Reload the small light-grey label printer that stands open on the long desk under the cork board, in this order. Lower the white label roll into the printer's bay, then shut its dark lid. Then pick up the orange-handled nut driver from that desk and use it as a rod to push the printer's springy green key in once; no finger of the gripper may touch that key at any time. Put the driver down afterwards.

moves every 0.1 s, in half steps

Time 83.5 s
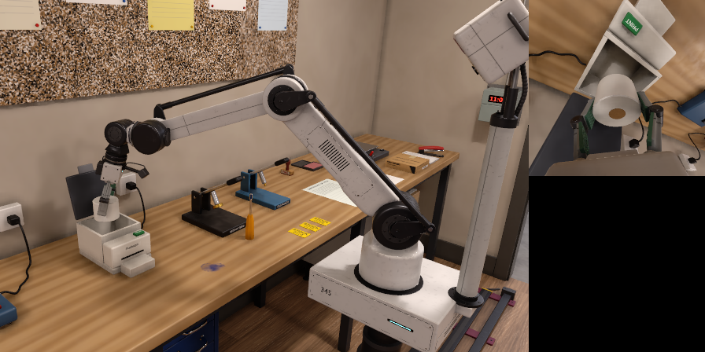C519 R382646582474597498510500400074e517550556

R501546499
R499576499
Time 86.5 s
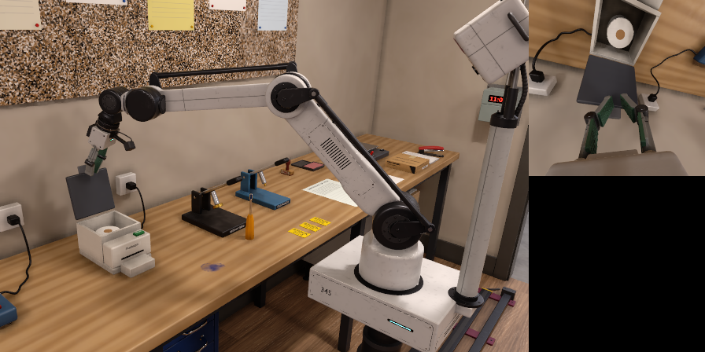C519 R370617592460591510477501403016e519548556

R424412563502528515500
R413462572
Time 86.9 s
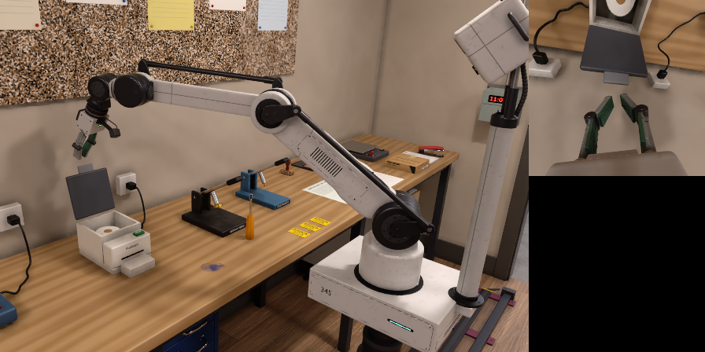C519 R357610602457589515467500406016e509560560

R474574522502502504500
R516566485502500504500
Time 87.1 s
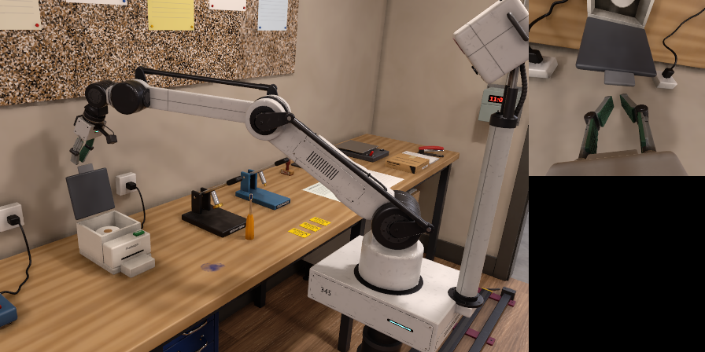C519 R355616604457589516467500406016e506565562

R548546462502500507500
R568526446502500507500
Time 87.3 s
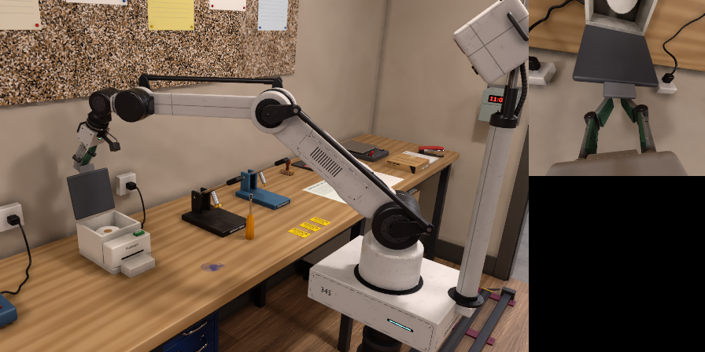C519 R359620601455588516467500406015e509560560

R579514437503500508500
R582514437505500510500
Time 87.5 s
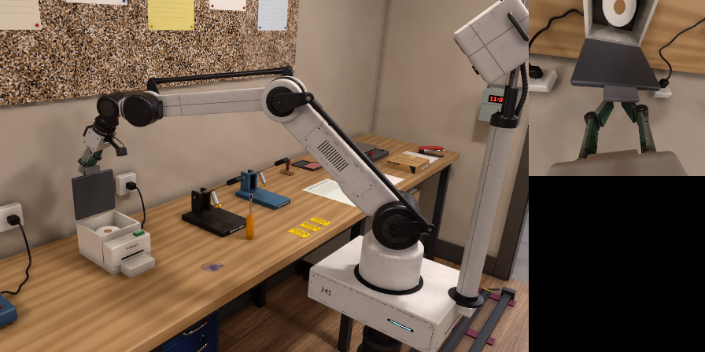C519 R365621596453586517467500406016e516551557

R582518437505500513500
R579526437505500513500
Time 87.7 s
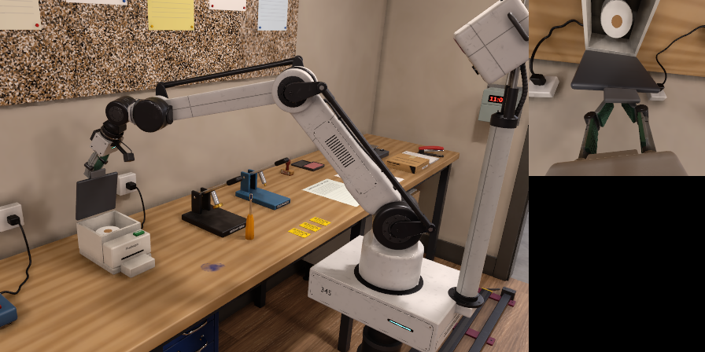C519 R371622591450584518467500406015e523544554

R576536440505500513500
R574548443503500511500
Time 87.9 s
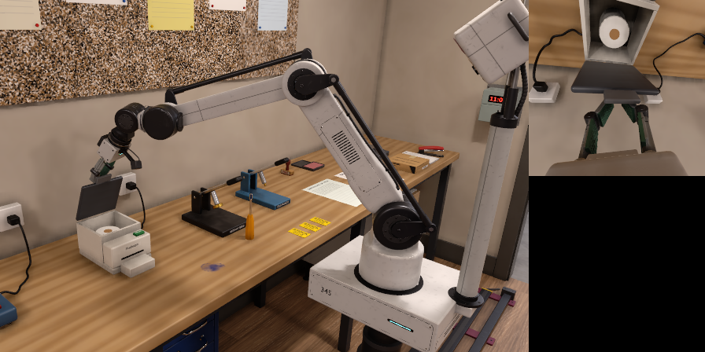C519 R377625587446582519467500406016e528539552

R568558446502500510500
R563566449502500507500
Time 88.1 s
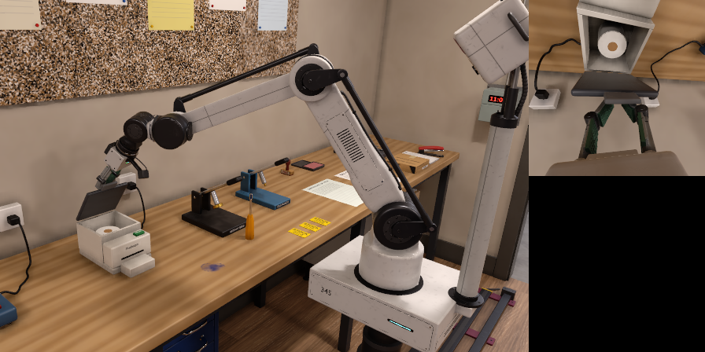C519 R382629582444580520467500406016e533536550

R557574455503500506500
R548582462503500506500
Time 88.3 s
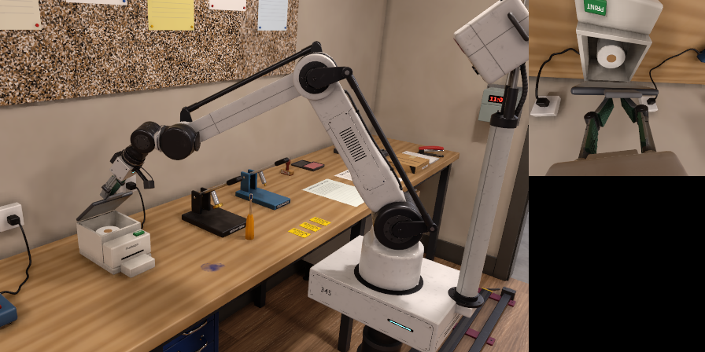C519 R386635579442579521466500406016e535534548

R540586468
R529578477502500504500
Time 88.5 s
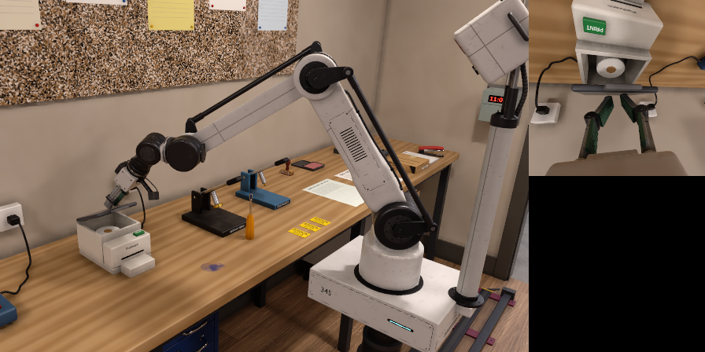C519 R389642576441578521467501406016e535534547

R519568485500500503500
R512552492
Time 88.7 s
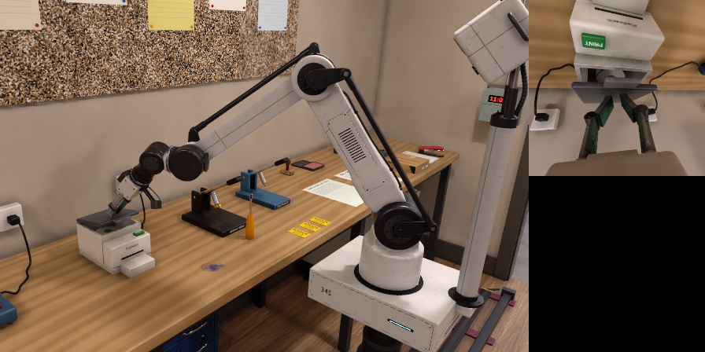C519 R391647575440577522467500406016e533535547

R507540495
R503532497500500500500
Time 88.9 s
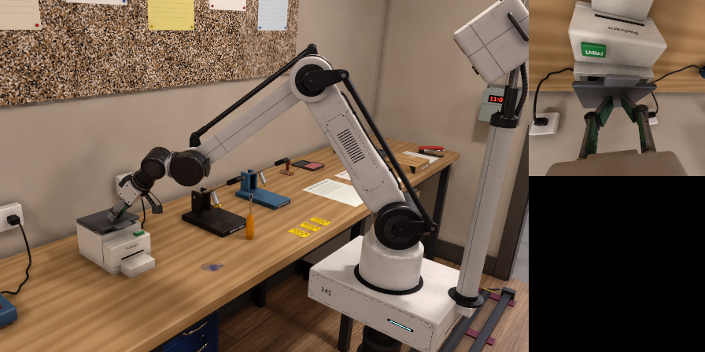C519 R391650575440577521467500406015e532536547

R503526497
R501518499
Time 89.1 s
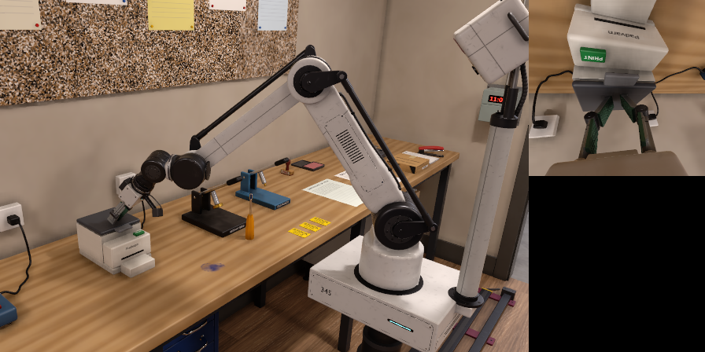C519 R391652575440577522467500406015e531536547

hold
R500508500500500500500
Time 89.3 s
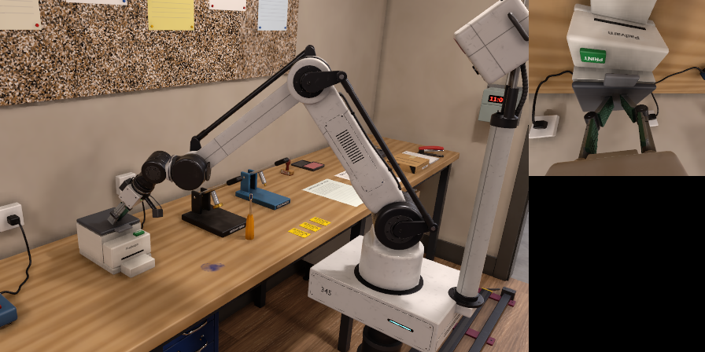C519 R391652575440577522467500406016e531536547

hold
hold
hold
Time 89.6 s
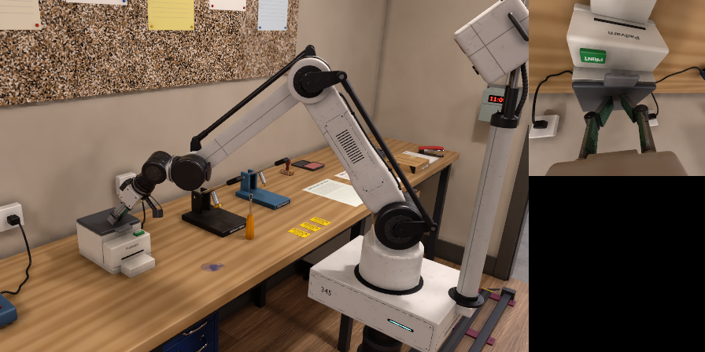C519 R391652575439576522467500406016e531536547

R510488492500500500540
R525468487499502499540
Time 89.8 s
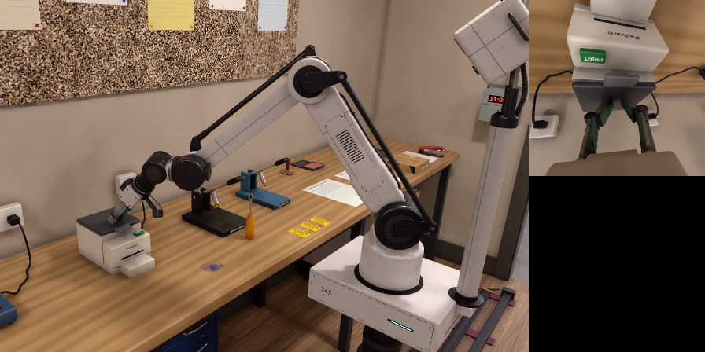C519 R392652575439576522466500406016e531536547

R556458489500508500540
R586460500500518500540
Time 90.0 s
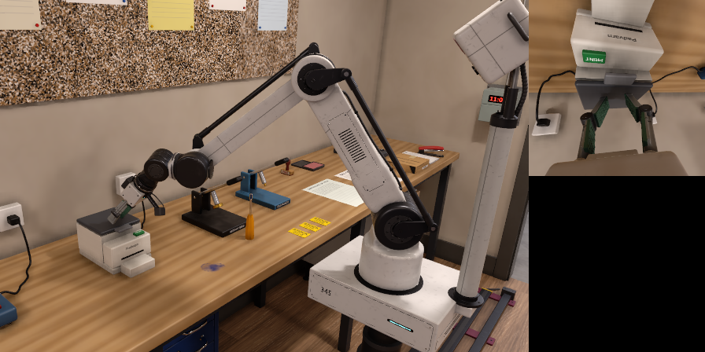C519 R395649573440577522465500406039e535534546

R615480516500528500533
R632500528501536499500
